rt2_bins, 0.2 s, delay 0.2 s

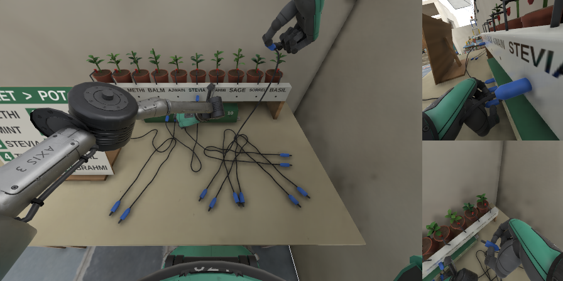R 562 -153 355, 26 48 -84, 44 -83 -34, 2, tips 19 33 107, 18 56 109, 7 45 63, -10 43 56, -22 42 51. L 636 121 30, 41 19 -89, 5 -98 -19, 1, tips 18 -36 106, 18 -59 107, 7 -45 63, -10 -43 56, -22 -42 51. Base. Head 0 43. Camera 135 0 492, 64 0 -77, 0 -100 0

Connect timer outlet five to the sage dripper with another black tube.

0 128 128 128 128 128 128 255 128 128 128 128 128 128 128 128 128 128 128 128 128 128 128 131 127 128 128 128 128 255 129 124 125 129 132 125 128 128 128 128 128 128 128 128 128 128 128 128 128 128
